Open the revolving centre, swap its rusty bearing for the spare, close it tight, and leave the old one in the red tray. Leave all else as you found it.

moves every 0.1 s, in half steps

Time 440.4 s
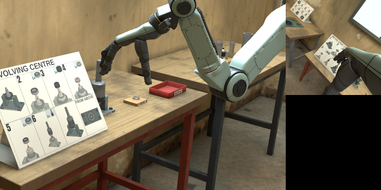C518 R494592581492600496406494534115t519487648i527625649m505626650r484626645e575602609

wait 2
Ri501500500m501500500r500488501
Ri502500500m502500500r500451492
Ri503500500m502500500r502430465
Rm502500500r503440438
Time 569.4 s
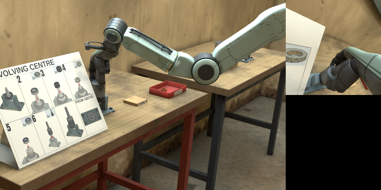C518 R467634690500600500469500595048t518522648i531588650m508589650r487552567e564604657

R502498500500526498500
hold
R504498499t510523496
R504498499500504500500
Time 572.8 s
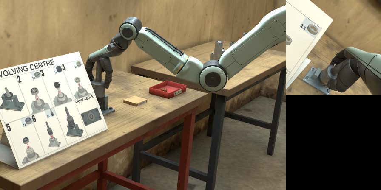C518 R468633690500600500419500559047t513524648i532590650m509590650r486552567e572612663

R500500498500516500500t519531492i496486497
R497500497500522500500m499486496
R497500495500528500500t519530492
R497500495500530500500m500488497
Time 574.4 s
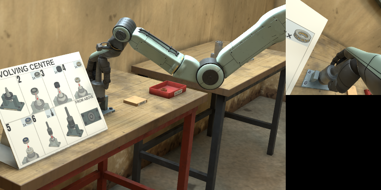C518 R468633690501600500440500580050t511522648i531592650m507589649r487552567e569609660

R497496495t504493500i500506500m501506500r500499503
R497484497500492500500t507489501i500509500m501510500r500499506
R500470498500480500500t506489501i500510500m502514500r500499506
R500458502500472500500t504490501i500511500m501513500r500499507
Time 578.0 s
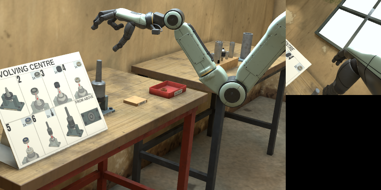C518 R473587689435574515427433516090t519501649i531611650m508611650r487548580e593625665

done
